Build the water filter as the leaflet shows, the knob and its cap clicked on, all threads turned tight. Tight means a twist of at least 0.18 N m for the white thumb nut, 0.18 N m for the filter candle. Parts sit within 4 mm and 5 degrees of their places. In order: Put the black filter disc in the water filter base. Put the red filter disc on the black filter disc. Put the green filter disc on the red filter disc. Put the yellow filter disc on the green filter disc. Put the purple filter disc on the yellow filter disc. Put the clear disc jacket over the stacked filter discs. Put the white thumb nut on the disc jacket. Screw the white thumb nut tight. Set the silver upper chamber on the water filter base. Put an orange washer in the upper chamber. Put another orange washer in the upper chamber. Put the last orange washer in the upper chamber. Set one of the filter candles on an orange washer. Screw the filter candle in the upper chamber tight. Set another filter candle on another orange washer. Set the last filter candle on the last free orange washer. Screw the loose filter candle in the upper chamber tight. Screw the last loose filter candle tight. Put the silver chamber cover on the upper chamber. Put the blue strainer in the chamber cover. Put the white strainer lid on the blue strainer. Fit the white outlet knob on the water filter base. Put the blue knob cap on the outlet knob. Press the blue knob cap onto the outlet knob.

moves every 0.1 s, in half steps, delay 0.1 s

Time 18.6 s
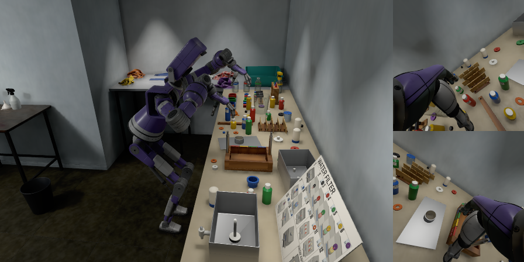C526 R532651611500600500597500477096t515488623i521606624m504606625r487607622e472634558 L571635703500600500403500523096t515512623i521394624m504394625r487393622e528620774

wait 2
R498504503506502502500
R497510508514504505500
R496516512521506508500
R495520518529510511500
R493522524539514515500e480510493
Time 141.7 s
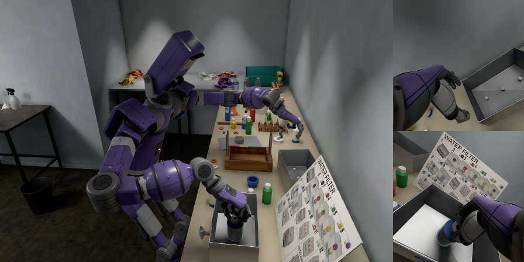C526 R524670427500600500592500462021t515529624i524565625m506566625r490543555e432629412 L609659553500600500400500505064t515493624i524414625m506414625r490460566e541628614

R501500498501616498500
R501500498498598499500
R501500498499578502500e578518518
R503500500500568500500e565480509
R502502501500566500500t503519495e560430498
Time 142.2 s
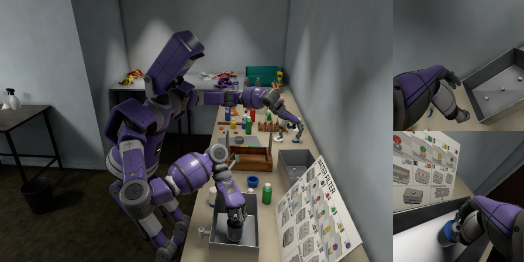C526 R525670427500600500528500404021t515528624i524564625m506565624r490543555e454635416 L609659553500600500400500505064t515493624i524414625m506414625r490460566e541628614

R502502501500568500500e563398497
R501502498502572501500e561404506
R500500497502578501500e559422517
R500502497502592501500e562432526
R500502497500596500500e557444530
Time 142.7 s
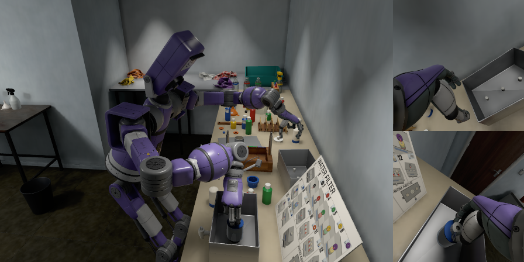C526 R525670427500600500461500408021t514528624i524563625m506565624r490543555e470612419 L609659553500600500400500505064t515493624i524414625m506414625r490459566e541628614

R500500497500562500500
R501500498500522500500t505520494i498490497
hold
hold
R500500500500500500500
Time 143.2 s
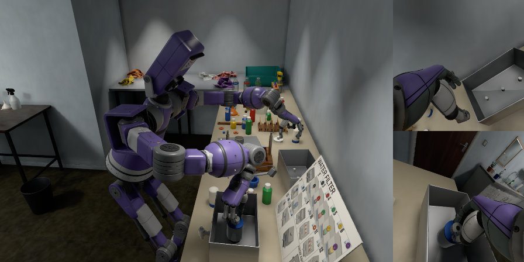C526 R525670427500600499429499429021t514528624i524563625m506565625r490543555e474609422 L609659553500600500400500505064t515493624i524414625m506414625r490460566e541628614

hold
hold
hold
Rt504516496i498492498m500494498
R500502497501496498500t502506498i499497499m500498499e500490500
R500502497501490498500t500499500i500501500m500501500
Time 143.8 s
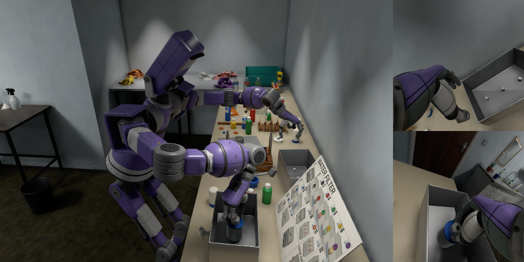C526 R525670427500600499429499430022t515527625i524563625m506565625r490543555e474608422 L609659553500600500400500505064t515493624i524414625m506414625r490460566e541628614

R500502500500480500500t500499500
R500502500500446500500t500499500i500502500m500503500
R499502502502412501500t500499500i500503500m500503500
R498500503500396500500t500497500i500504500m500504500e437486471
R496500502500392500500t499497500m500502500
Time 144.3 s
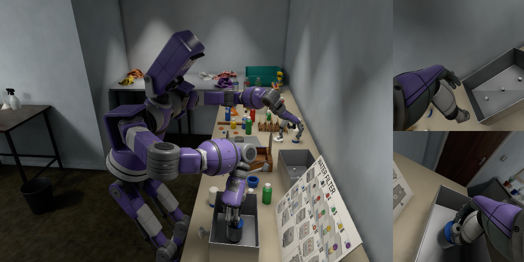C526 R525670427500600500469500405028t515524625i524566625m506568625r490543555e466605418 L609659553500600500400500505064t515493624i524414625m506414625r490459566e541628614

R496500502500388500500e405492468
R499500502500390500500t500499500i500502500r500498504
R499500502500392500500i500502500r500499505
R498502499500390500500t500501500m500501501r500499505e395514485
R500498500501396498500r500499506
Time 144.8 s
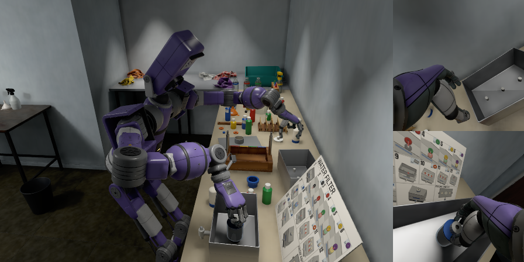C526 R524670427499600499565500424033t515522625i524570625m506570625r490542559e440606411 L609659553500600500400500505064t515493624i524414625m506414625r490460566e541628614

R500500500503402500500r500499505
R501500498503410500500r500499505
R502500497501418498500
R500498497501424498500e490496500
R500500497501426498500
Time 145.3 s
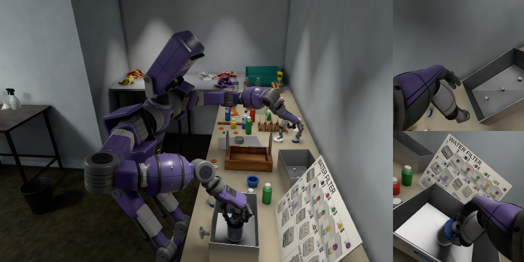C526 R524670427500600500600500499033t515522625i524570625m506571626r490540566e428608411 L609659553500600500400500505064t515493624i524414625m506414625r490460566e541628614

R502500497500424500500
R501502498500422500500
R502498501500416500500e547500499
R502500501500406500500
R502500501500396500500
